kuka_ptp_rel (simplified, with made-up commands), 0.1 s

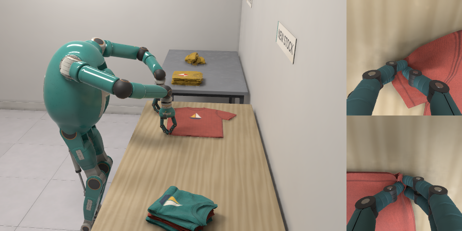R joints 77 45 -80 83 -101 72 56, 515 -159 18, 7 0 -100, -100 0 -7, 0, tips 0 -10 146, 12 5 148, -12 6 147. L joints 71 49 -74 100 -107 79 67, 442 154 19, 4 2 -100, 100 1 4, 1, tips 0 5 146, 12 -3 148, -12 -23 146. Torso joints 486. Base. Camera 684 -2121 945, -7 92 -39, 100 8 1

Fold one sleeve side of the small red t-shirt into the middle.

R: SET_thumb({thumb_x 0.0, thumb_y 5.1, thumb_z -1.9})
R: SET_middle({middle_x 0.0, middle_y 1.6, middle_z -0.8})
L: PTP_REL {A1 0.03, A2 0.20, A3 0.06, A4 0.18, A5 0.08, A6 0.06, A7 -0.02}
L: GRIP(0.0)
L: SET_thumb({thumb_x 0.0, thumb_y -8.7, thumb_z -5.0})
L: SET_index({index_x 0.0, index_y 7.0, index_z -4.0})
L: SET_middle({middle_x 0.0, middle_y 7.0, middle_z -3.0})
